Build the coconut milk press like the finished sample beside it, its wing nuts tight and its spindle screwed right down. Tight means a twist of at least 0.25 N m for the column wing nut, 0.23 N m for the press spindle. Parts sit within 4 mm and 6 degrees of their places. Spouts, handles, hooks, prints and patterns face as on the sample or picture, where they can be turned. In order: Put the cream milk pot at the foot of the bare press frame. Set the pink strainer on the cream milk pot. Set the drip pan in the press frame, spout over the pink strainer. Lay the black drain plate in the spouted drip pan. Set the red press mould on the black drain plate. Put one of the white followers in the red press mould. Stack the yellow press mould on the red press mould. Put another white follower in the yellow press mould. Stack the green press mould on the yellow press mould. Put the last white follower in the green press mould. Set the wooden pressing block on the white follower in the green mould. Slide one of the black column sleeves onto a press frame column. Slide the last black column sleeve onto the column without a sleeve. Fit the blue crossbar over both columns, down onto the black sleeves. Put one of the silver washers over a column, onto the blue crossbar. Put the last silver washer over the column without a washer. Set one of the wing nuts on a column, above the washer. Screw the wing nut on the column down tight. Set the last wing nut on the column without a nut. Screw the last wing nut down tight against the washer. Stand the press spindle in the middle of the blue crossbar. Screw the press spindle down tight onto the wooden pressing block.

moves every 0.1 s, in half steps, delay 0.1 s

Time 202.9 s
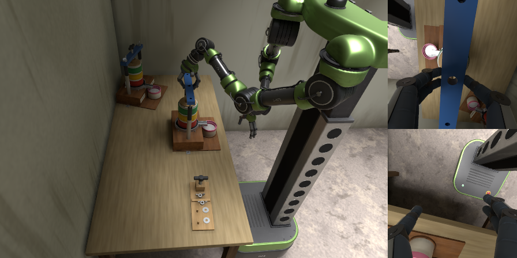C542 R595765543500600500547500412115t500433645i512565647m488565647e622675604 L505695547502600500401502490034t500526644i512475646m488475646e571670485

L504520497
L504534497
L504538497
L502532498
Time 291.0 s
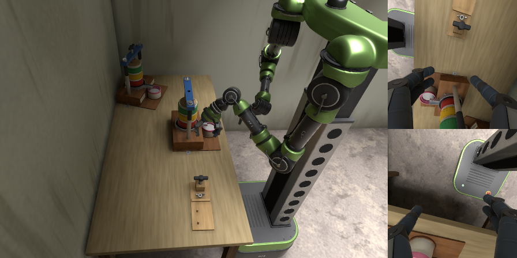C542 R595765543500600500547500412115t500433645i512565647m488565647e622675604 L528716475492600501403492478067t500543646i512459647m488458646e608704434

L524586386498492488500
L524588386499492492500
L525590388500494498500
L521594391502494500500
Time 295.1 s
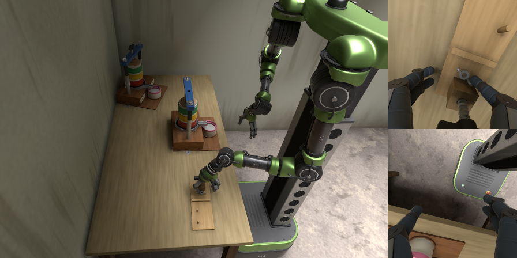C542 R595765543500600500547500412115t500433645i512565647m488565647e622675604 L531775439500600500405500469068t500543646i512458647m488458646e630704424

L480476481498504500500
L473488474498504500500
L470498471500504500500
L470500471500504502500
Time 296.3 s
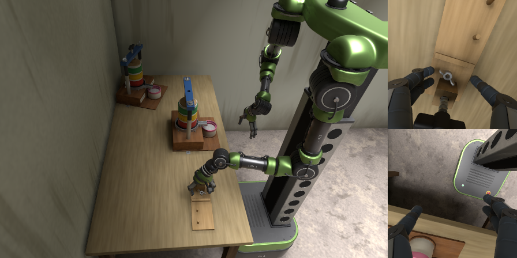C542 R595765543500600500547500412115t500433645i512565647m488565647e622675604 L525771434499600500404499472068t500543646i512458647m488458646e627704426

L541506535500486498500
L532516529
L519528517500494500500
L507532507
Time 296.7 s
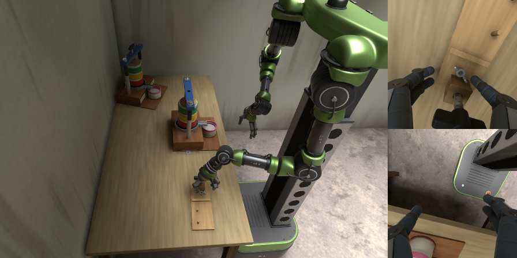C542 R595765543500600500547500412115t500433645i512565647m488565647e622675604 L531772439500600499406500466068t500543646i512458647m488458646e630704424

L504532501
L508520501
L514510499
L520504500
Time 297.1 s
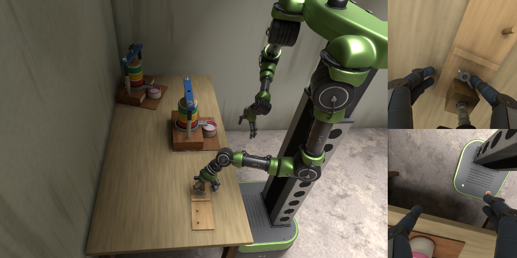C542 R595765543500600500547500412115t500433645i512565647m488565647e622675604 L532777440500600499406500465068t500543646i512458647m488458646e629704424

L524500500
L524500500
L524500500
L525500502
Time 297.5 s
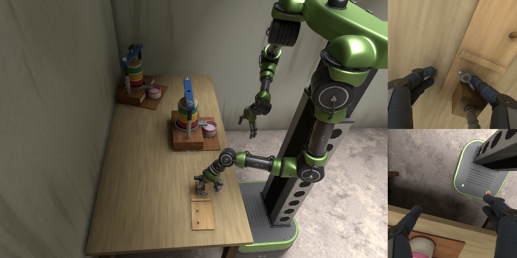C542 R595765543500600500547500412115t500433645i512565647m488565647e622675604 L535777440500600499406500465068t500543646i512458647m488458646e632704423

L523500502
L516500501
L508498499
L502484498
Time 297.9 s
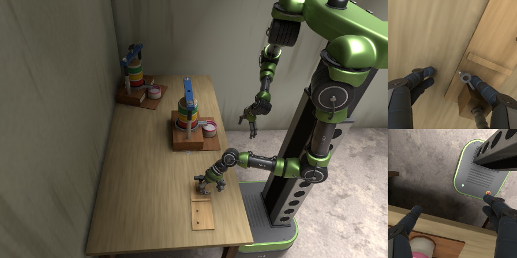C542 R595765543500600500547500412115t500433645i512565647m488565647e622675604 L538777440500600499406500465068t500543646i512458647m488458646e635703421

L495468495
L493454495502496500500
L493448493502490500500
L490454492500478500500
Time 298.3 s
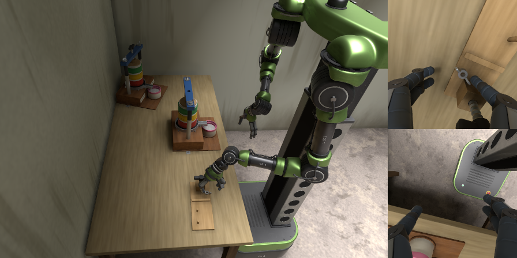C542 R595765543500600500547500412115t500433645i512565647m488565647e622675604 L538772440500600500407500464068t500543646i512458647m488458646e636703421

L488462490500466500500
L486472490500456500500
L484478489500452500500
L484482489500450500500
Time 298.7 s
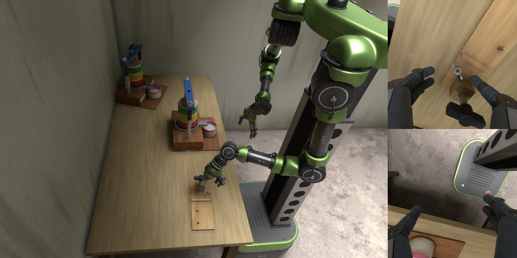C542 R595765543500600500547500412115t500433645i512565647m488565647e622675604 L536766438500600500415500448068t500543646i512458647m488458646e634703422

L486484488498452500500
L488486490498460500500
L491490494500468500500
hold
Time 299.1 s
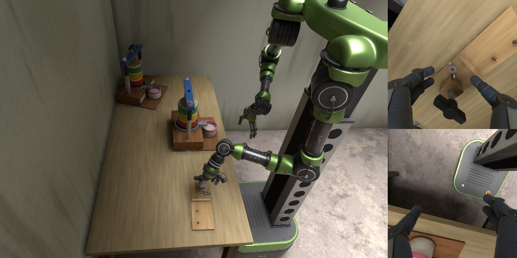C542 R595765543500600500547500412115t500433645i512565647m488565647e622675604 L533764437500600500430500428068t500543646i512458647m488458646e628704423

L497498496500490500500
hold
hold
hold
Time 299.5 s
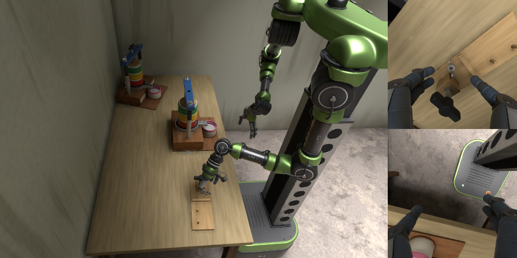C542 R595765543500600500547500412115t500433645i512565647m488565647e622675604 L533763436500600500435500424068t500543646i512458647m488458646e627704424

L502510500502500502500t500496500i500504500m500504500
L504522501505498505500t500488500i500512500m500512500
L504542501507498507500t500488500i500512500m500512500
L504554501507498507500t500488500i500512500m500512500
L502556502t500487500i500512500m500512500
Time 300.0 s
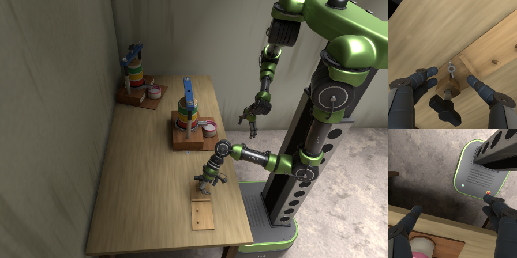C542 R595765543500600500547500412115t500433645i512565647m488565647e622675604 L533766437498600502436500423050t500534646i512467647m488467647e628704424

L502550500t500497500i500501500m500501500
L500538500500500502500t500490497i500508498m500507498
L500528498t500496500i500504500m500503500
L502518500i500505500m500504500
